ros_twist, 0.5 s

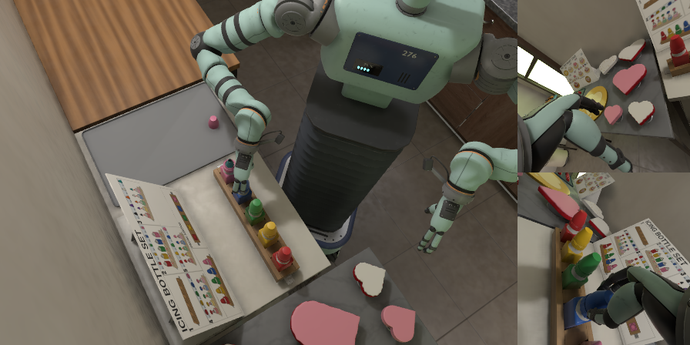R 355 -255 127, 0 1 -100, 100 -1 0, 26, tips 14 19 104, 19 58 105, 3 58 105. L 374 209 245, 0 0 -100, -100 0 0, 81, tips 13 10 103, 18 -89 104, 3 -90 105. Base. Camera 799 -135 1137, -44 -8 -90, -31 95 7

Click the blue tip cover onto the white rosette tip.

right_twist: {linear: {x: -0.001, y: -0.001, z: -0.006}, angular: {x: 0.00, y: 0.00, z: 0.00}}
right_gripper: {position: 0.031}
right_thumb: {thumb_x: -0.008, thumb_y: -0.063, thumb_z: 0.021}
right_index: {index_x: 0.005, index_y: 0.043, index_z: 0.012}
right_middle: {middle_x: -0.001, middle_y: 0.023, middle_z: 0.007}
left_twist: {linear: {x: 0.000, y: 0.000, z: 0.000}, angular: {x: 0.00, y: 0.00, z: 0.00}}
left_gripper: {position: 0.081}
left_thumb: {thumb_x: 0.000, thumb_y: 0.000, thumb_z: 0.000}
left_index: {index_x: 0.000, index_y: 0.000, index_z: 0.000}
left_middle: {middle_x: 0.000, middle_y: 0.000, middle_z: 0.000}
cmd_vel: {linear: {x: 0.000, y: 0.000}, angular: {z: 0.000}}
